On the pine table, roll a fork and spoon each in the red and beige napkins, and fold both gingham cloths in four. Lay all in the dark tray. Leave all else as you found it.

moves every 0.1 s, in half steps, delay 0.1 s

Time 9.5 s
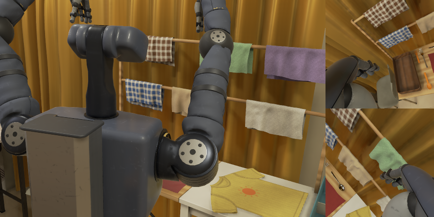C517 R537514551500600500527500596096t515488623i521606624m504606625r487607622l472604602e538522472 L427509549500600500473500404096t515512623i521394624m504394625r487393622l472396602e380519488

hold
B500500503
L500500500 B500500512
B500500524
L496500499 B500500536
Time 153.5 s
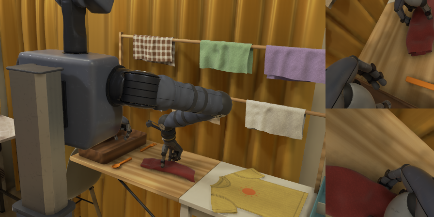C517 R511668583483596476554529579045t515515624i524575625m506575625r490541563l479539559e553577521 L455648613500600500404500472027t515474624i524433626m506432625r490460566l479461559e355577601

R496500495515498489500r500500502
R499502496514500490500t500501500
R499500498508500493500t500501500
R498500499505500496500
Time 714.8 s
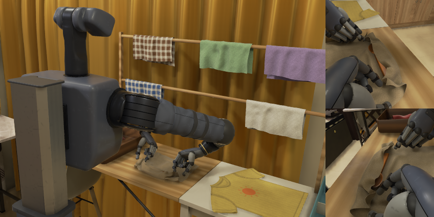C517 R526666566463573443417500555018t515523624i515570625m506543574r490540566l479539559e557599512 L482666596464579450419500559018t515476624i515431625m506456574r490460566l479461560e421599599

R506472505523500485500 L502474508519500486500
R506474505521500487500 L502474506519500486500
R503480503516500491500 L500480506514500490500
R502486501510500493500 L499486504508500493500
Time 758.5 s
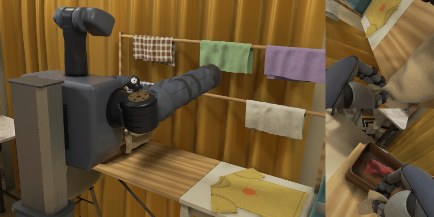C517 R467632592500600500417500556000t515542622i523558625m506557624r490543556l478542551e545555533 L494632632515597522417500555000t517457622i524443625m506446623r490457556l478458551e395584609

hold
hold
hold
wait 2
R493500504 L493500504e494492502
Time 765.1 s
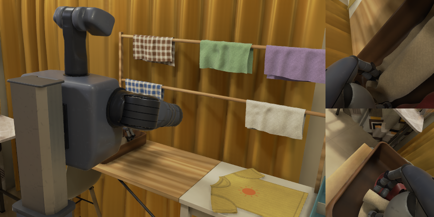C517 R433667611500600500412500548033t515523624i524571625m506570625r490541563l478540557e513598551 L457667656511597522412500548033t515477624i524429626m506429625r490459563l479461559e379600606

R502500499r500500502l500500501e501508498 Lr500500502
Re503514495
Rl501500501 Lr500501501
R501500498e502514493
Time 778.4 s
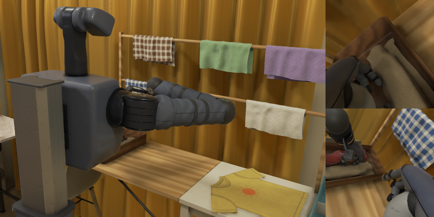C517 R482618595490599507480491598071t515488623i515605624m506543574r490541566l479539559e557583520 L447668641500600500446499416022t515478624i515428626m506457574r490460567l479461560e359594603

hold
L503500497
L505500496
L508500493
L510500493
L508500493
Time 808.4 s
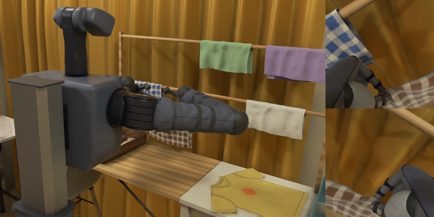C517 R534625605491597523555486582000t516540624i518555625m507545563r490543556l478542551e564586502 L492625633525597500445514418000t515460624i516446625m507455563r490457556l478458551e385580610

R514534490 L515532489e518510499
R514530490 L514530492
R512522492 L510522493
R507514496 L507516494
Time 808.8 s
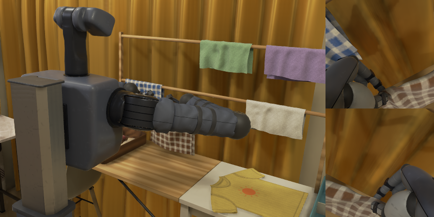C517 R537632603491597523555486582000t516540624i518555625m507545563r490543556l478542551e565589499 L496632631525597500445514418000t515460624i516446625m507455563r490457556l478458551e389583610

R503506497
hold
hold
hold
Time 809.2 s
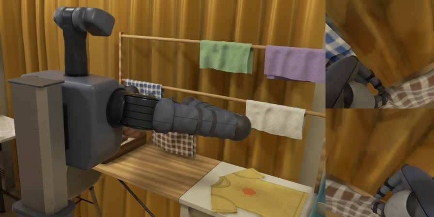C517 R539634602491597523555486582000t516540624i518555625m507545563r490543556l478542551e565590497 L497634630525597500445514418000t515460624i516446625m507455563r490457556l478458551e390585610

hold
hold
hold
hold
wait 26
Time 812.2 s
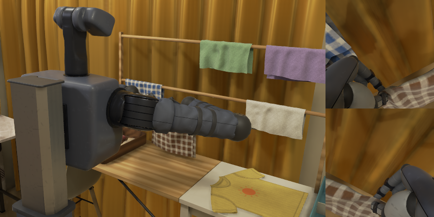C517 R538634602491597523555486582000t516540624i518555625m507545563r490543556l478542551e565590497 L497634630525597500445514418000t515460624i516446625m507455563r490457556l478458551e390585610

R496506495 L496506495502500499500
R493514490502500499500 L493514490503500497500
R489522485503500497500 L488522483503500497500
R485528479505500496500 L487528477505500496500
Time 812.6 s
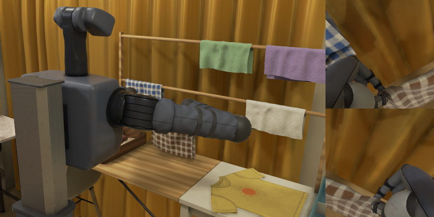C517 R538636601491597524555484582000t516540624i518555625m507545563r490543556l478542551e565590497 L496636629526597501445516418000t515460624i516446625m507455563r490457556l478458551e389586609

R482532476505500496500 L484532476507500496500
R484532476507500496500 L482532476507500496500
R484530476507500496500 L485530477507500496500
R485528477507500496500 L485528477507500496500
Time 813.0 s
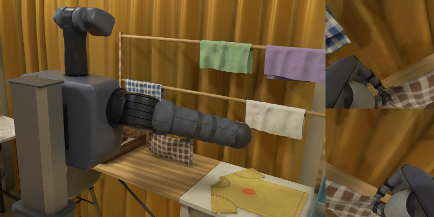C517 R534643596494596529554479581000t516540624i518555625m507545563r490543556l478542551e565595493 L492643624529596506446521419000t515460624i516446625m507455563r490457556l478458551e385592608

R485526479508500493500 L485526477507500494500e484518494
R485526477508500493500 L485526477508500493500e483522493
R485526477510500493500 L485528477510500493500
R485526477510500493500 L485528477510500493500
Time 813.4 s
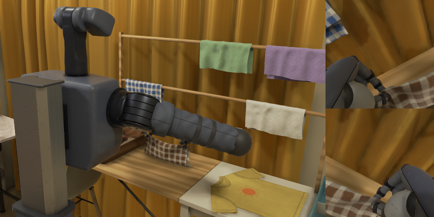C517 R531649591499594535553471580000t516540624i518555625m507545563r490543556l478542551e564599489 L489649619533594512447529420000t515460624i516446625m507455563r490457556l478458551e381597607

R485528477511500495500 L485526477510500493500
R485526477511500495500 L485526479510500493500
R485526477510500493500e494518487 L487526477510500493500
R485526479510500493500 L485524477511500495500
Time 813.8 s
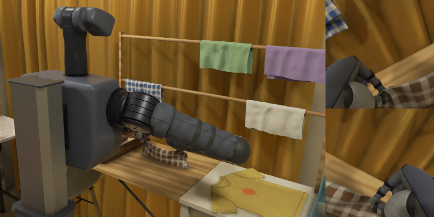C517 R528654587503590543551462577000t516540624i518555625m507545563r490543556l478542551e563605484 L486655615538590519449538423000t515460624i516446625m507455563r490457556l478458551e377605604

R485524479510500493500 L485524479511500495500
R485524479510500493500 L485526479510500493500e487526485
R485526479512500492500 L485526479512500492500e489526485
R485526479512500492500 L487526479512500492500e488528483
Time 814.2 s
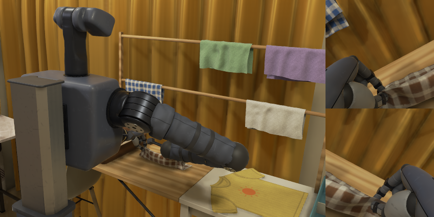C517 R525660582508586550549453573000t516540624i518555625m507545563r490543556l478542551e561609481 L483660610543586527451547427000t515460624i516446625m507455563r490457556l478458551e374611600

R485524479510500493500 L487524479510500493500e490528480
R488522481510500493500 L486522481510500493500e488524483
R488520481510500493500 L486520481510500493500
R488518481508500493500 L488516481508500493500
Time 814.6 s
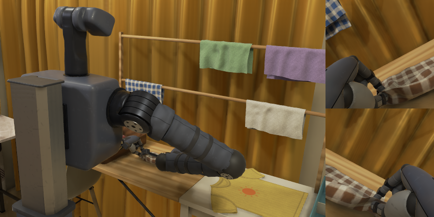C517 R522665578513581557546444569000t516540624i518555625m507545563r490543556l478542551e559614479 L480665606548581534454556431000t515460624i516446625m507455563r490457556l478458551e372617596

R488512481507500496500 L488512481507500496500
R486510481507500496500 L488510481507500496500
R486508481507500496500 L488508481507500496500
R486506481505500496500 L486506481505500496500
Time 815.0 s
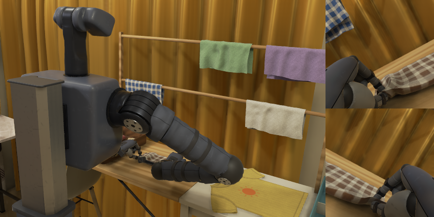C517 R519667574516577562544438566000t516540624i518555625m507545563r490543556l478542551e557618476 L478667602551577538456561434000t515460624i516445625m507455563r490457556l478458551e370621593

R489504485503500497500 L489504485505500496500
R493502490504500499500 L493504490
R496502495502500499500
hold
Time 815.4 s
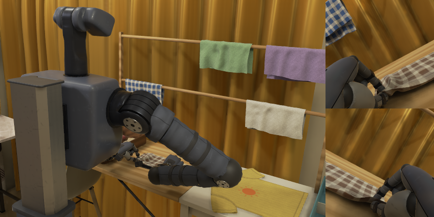C517 R517668571517575564543436564000t516540624i518555625m507545563r490543556l478542551e555619474 L476668599552575541457564436000t515460624i516445625m507455563r490457556l478458551e368623591

L500500500
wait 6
L498500501
L496500501
R499500498 L492500502
R499500496 L490500501
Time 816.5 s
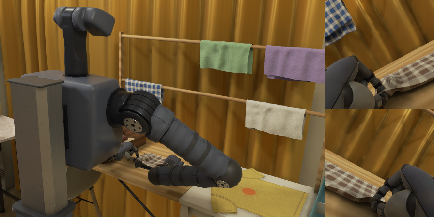C517 R517668571517575564543436564000t516540624i518555625m507545563r490543556l478542551e555620474 L475668599552575541457564436000t515460624i516445625m507455563r490457556l478458551e368623591

R497500497 L490500501e495492504
R497500497 L490502503
L493500504
R499502498 L494500502
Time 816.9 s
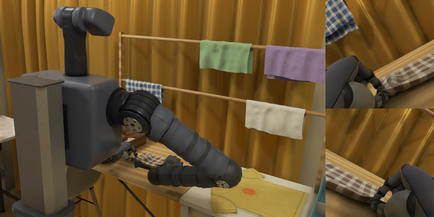C517 R517668570517575564543436564000t516540624i518555625m507545563r490543556l478542551e555620474 L473668600552575541457564436000t515460624i516445625m507455563r490457556l478458551e366622591

hold
R500500500
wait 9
R501498502t500511496i500489495m500500501r500500501l500500501 L501498502t502490496i502510496m500500501r500500501l500500501
R503496503t499500499i499499499m500499506r500499502l500499503 L501496504t501500499i500501499m500501505r500502504l501501503
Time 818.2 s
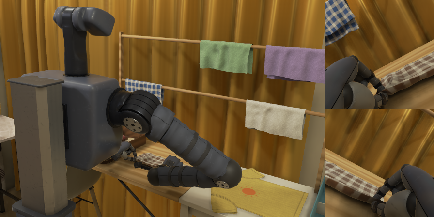C517 R517668570517575564543436564000t516540624i518555625m507545563r490543556l478542551e555620474 L473668600552575541457564436000t515460624i516445625m507455563r490457556l478458551e366621591

R504494505t499491500i498508500m500498508r500499505l500499505 L504496505t500509500i499492500m500501510r500502508l501502507
R503496503t500488501i499510501m499499509r500498508l501498505 L504496505t500512501i499489501m500501506r500501504l500502505
R503496503t500488501i499511501l501499503 L503496503t500512501i499489501m500500503r500500502l500501503
R501496504t500494500i499505500r500499505 L501496502t500506501i499494501m500500502r500500502l500500502
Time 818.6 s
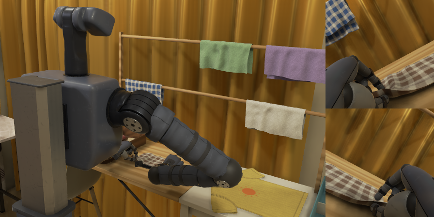C517 R517668571518575564543436564003t515534624i516560625m507543571r490541561l478540555e555619474 L473668601552575541457564436003t515466624i516440625m507457571r490459562l479460557e366621592

Ri500502500m500500502l500500502e502496508 L501496502
R497498497t500499500i500501500 L497498497
R495498491 L495500491m499500502r500500502l500500501
R492500486l501500501 L490500486
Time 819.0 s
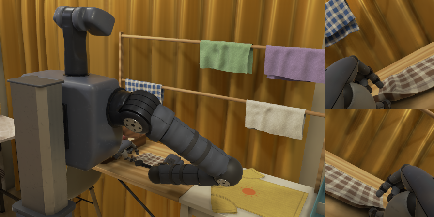C517 R517667571517575564543436564011t515528624i515565626m506543574r490540566l478540558e556619475 L473667601552575541457564436013t515473625i515434626m507457572r490459564l478460558e366621592

R490500482 L487498483r500501501
R488498483 L488498483r500501501l501500501
R489498485t500497500i500503500l500499501 L492498486t500503500i500498500
R495490489496498501500 L493490492499502502500i500497500
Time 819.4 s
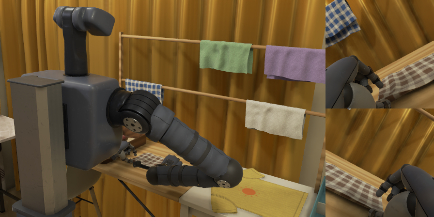C517 R515667568517575564543436564013t515527624i515566626m506543575r490540566l479540559e555619473 L471667598552575541457564436013t515472625i515433626m506457574r490460566l478461559e364621591

R498478492492496502500 L494478495495504506500e491480513
R500466494490494503500 L498466499492506509500e492468521
R499460496487494504500 L499460498490508509500e492464521
R499464498489494503500 L498464499492506509500
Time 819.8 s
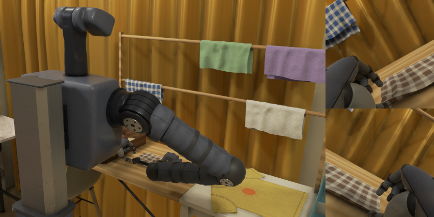C517 R514662566515578560542440568017t515524624i516569626m506543575r490540566l479539559e558616471 L470662596550578537453560435017t515475625i515431626m506457574r490460566l479461560e362618593

R499474498492494502500 L498474501494504508500
R499486498 L500486500
R502496499498500501500 L500496500498502501500
L500500500
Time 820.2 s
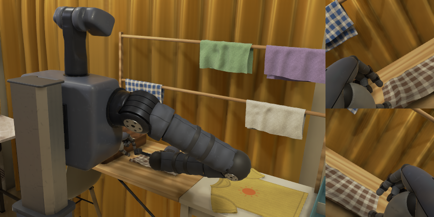C517 R514657565511582556540445573017t515524624i516569626m506543575r490540566l479539559e560611470 L469657596547582531448555434017t515475625i515431626m506457574r490460566l479461560e361613596

hold
Rt500497500i499504500 Lt500503500i500498500
R500500500498498501500t500493500i499508500 L502498501501502502500t500507500i500493500
R498498501496496501500 L503498503499504502500
